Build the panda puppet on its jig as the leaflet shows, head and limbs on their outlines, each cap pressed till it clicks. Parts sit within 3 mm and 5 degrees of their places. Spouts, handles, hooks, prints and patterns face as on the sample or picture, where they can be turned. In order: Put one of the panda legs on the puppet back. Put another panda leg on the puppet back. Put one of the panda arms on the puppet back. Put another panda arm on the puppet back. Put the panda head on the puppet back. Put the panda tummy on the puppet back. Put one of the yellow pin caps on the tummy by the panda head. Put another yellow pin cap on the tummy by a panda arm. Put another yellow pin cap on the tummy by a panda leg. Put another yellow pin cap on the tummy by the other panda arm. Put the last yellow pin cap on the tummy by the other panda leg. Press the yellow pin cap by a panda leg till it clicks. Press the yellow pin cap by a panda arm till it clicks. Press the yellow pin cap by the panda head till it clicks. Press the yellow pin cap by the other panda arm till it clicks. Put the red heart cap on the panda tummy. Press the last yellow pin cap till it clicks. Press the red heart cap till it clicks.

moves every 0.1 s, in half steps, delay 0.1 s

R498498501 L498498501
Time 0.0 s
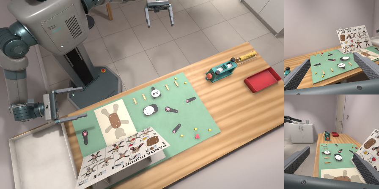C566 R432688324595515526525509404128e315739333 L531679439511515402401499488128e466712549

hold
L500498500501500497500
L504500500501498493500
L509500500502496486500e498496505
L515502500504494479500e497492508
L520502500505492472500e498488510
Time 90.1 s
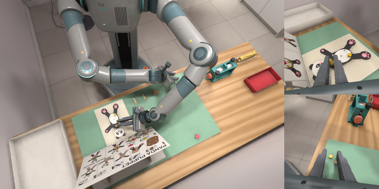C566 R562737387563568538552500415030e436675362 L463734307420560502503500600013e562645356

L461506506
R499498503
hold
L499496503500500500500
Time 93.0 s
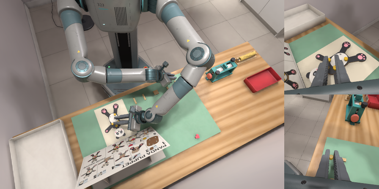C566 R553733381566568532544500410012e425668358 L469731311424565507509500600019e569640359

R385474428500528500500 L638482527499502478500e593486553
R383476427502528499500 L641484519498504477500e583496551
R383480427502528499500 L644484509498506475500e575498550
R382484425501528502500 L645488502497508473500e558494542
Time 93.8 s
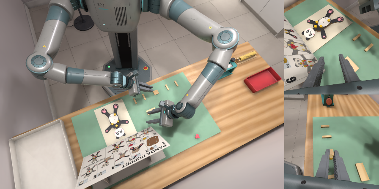C566 R513728355573568509512500401012e384655356 L518727312447584509516500599044e592636375

R382502425501528502500 L643502461494516467500e500508500
R382506425500528500500 L640506456493518468500e488508488
R382508425500530500500 L640510451492520466500e481512482
R382512425500530500500 L636514447492522466500e469510474
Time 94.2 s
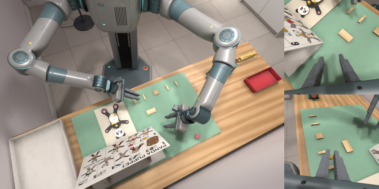C566 R493728342573568497495500400012e366653361 L543728305464593509525500597044e592637375

R382516425500530500500 L634516443489522465500e465512470
R382518425498528501500 L634522441487524466500
R383522427498528501500e429508538 L630528443487526466500e465534470
R389524431498526501500e439508535 L625536452486524467500e477542477
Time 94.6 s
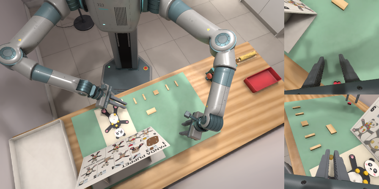C566 R473732329572568484478500402012e351654368 L566732295483598507538500593044e588639371

R400524437500524500500 L612540462487524471500e479538483
R419520450501520502500 L590538476488518477500
R441514465500516500500 L564532487490514482500
R465508480 L535520495493508490500
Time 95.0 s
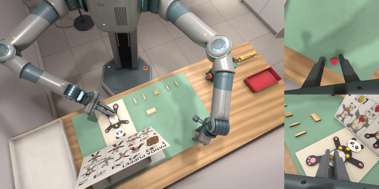C566 R458735319569568475466500406012e343655373 L583738289498600502548500588044e587644370

hold
hold
hold
hold
hold
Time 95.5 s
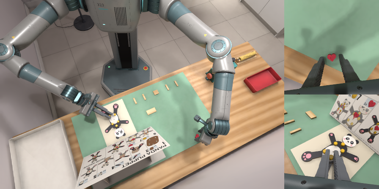C566 R457736318568568474465500406012e342656374 L585740289500600500550500587044e587645370

L499496503
hold
R502498504
hold
hold
R500498504
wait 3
R499504503
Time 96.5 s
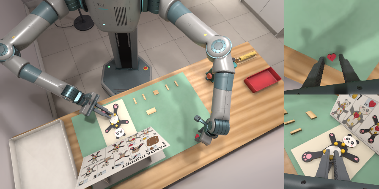C566 R457736318569568474465500406012e342656373 L585740289500600500550500587044e588645370

R499510503
R499516503
R499516503
R499512503
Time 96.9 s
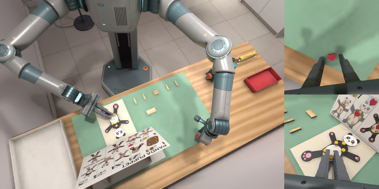C566 R457738318569568474465500406012e342657373 L585740289500600500550500587044e588645370

R499506503500500500510
R499502503500500500506
hold
hold
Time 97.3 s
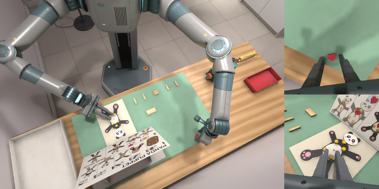C566 R457740318569568474465500406018e343658373 L585740289500600500550500587044e588645370

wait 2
R502478504
R502460504501500502500
R499452503502500510500
R497460503505500517482 L500496504
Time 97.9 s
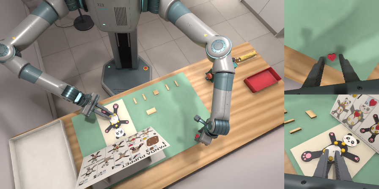C566 R457735318568569474465500406018e342655373 L585740289500600500550500587044e588645370

R498476505510500528500e544438470 Le493508494
R498488505514500537500
R497494503517500543500
R495500504516500547500
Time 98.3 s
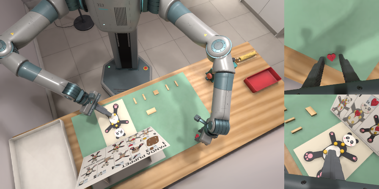C566 R456732318553582480465500406000e351644368 L585740289500600500550500587044e588645371

R495502504516500547500
R495504504516500547500
R493508503516500546500
R493510505517500545500
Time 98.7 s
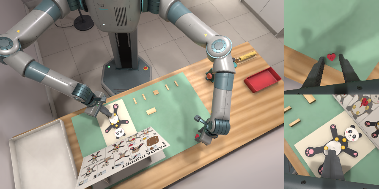C566 R456733319529595489465500406000e366635362 L585740289500600500550500587044e588645371

R493512503515500544500
R493512505515500539500
R495512504510500533500
R495508504508500523500
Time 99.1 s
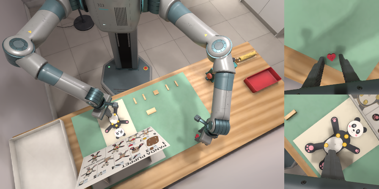C566 R455736319506600498465500406000e382633357 L585740289500600500550500587044e588645371

R496504502504500514500
hold
hold
hold
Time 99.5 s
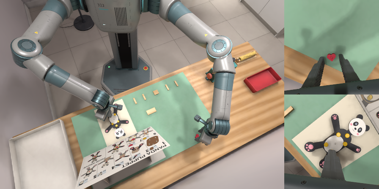C566 R455736319500600500465500406000e387633356 L585740289500600500550500587044e588645371

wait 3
R496498502
hold
hold
R497508503
R497518503
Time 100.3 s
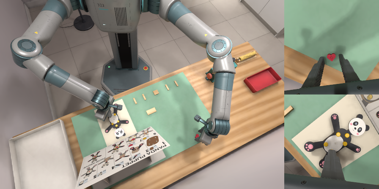C566 R455736319500600500465500406000e387633357 L585740289500600500550500587044e588645371

R497538503e513524494
R498548501
R499540503
R499534503
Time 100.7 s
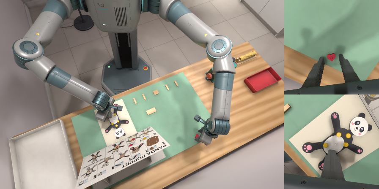C566 R454740319500600499465499406000e388635356 L585739289500600500550500587044e588645370

hold
hold
hold
hold
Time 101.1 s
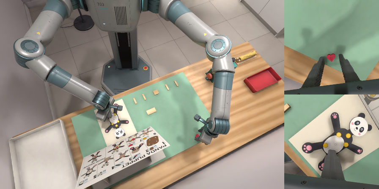C566 R455740319500600499465499406000e388635356 L585739289500600500550500587044e587645370

R499506503
R499484503
R501476497
R505476487
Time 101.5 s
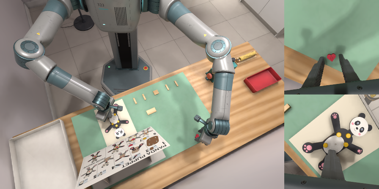C566 R455739318499600500465500406000e388634356 L585740289500600500550500587044e587645370

R516482456
R528494429
R526506434
R515516460
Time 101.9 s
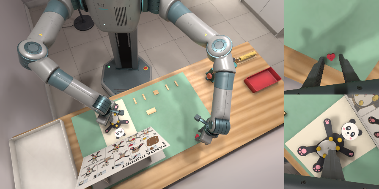C566 R458737309500600500465500406000e394638355 L585739289500600500550500587044e588645371

R502532490
R496542502
R495536504
hold
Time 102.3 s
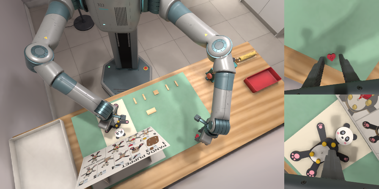C566 R459740307500600499465499406000e395640355 L585739290500600500550500587044e588645371

hold
hold
hold
hold
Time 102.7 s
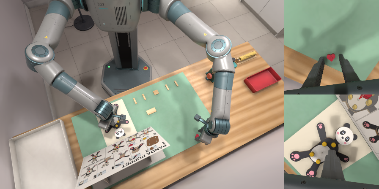C566 R459740307500600499465499406000e396641355 L585739290500600500550500587044e587645370

R495506504
R497484503
R499476503
R504476500
R524482494
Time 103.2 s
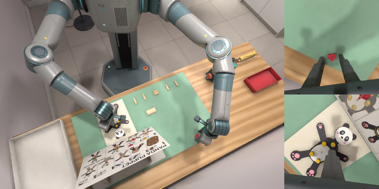C566 R459738307500600500465500406000e395639355 L585740289500600500550500587044e588645370

R540494487
R537504486
R520516491
R504532498
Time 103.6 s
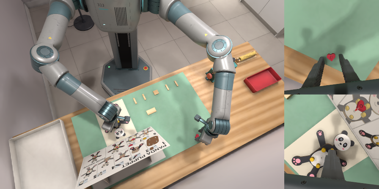C566 R465738305500600500465500406000e402641354 L585740289500600500550500587044e588645371

R496544502e514530498
R495538504
hold
hold
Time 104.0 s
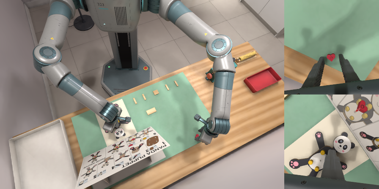C566 R465740304500600499465499406000e403642354 L585739290500600500550500587044e588645370

hold
hold
hold
hold
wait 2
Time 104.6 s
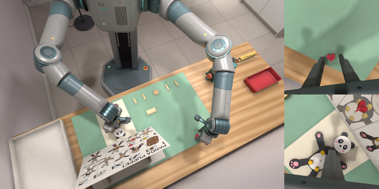C566 R465740304500600499465499406000e403642354 L585739290500600500550500587044e587645370

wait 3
R495506504
R495482504
R497476508
R499476513
R507482532
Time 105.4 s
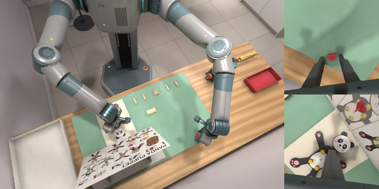C566 R465738305500600500465500406000e402640354 L585740289500600500550500587044e588645370

R512494547
R511506539
R505516522
R500532509
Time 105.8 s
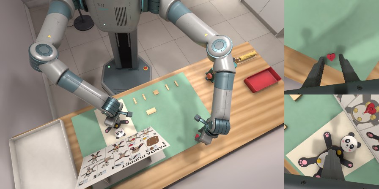C566 R467738311500600499465499406000e401638354 L585739289500600500550500587044e588645371

R498544505
R498538505
hold
hold
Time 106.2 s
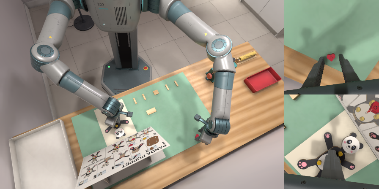C566 R467740311500600499465499406000e401640354 L585739290500600500550500587044e588645370

hold
hold
hold
hold
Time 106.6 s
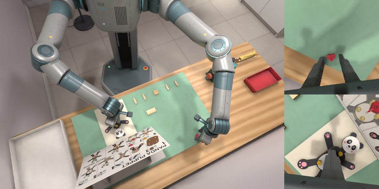C566 R467740311500600499465499406000e401640354 L585739289500600500550500587044e587645370

hold
hold
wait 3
R499506503 L499510498
R499484503 L498522496
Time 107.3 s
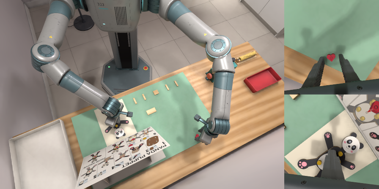C566 R467740311499600499465499406000e401640354 L585739289500600500550500587044e587645370

R497476508 L498530496
R490476517 L498524501
R474482551 L498514505
R459492577e449466507 L496506506499500498460
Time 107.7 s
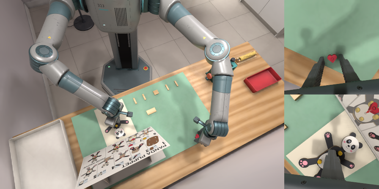C566 R466738312500600500465500406000e398637355 L585744288500600501550500587044e587648370

R464504568 L498504505499500498460
R478516540 L497500503499500498460
R493534514 L499502503500500500490
R500546504 L499500503500500500490
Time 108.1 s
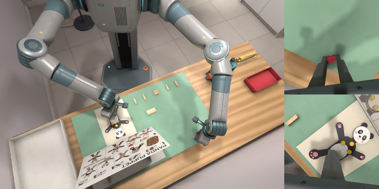C566 R461738322500600499465499406000e393634356 L585745289500600500550500587026e587648369

R499538503 L499500503500500500490
R499534503
hold
L498502496
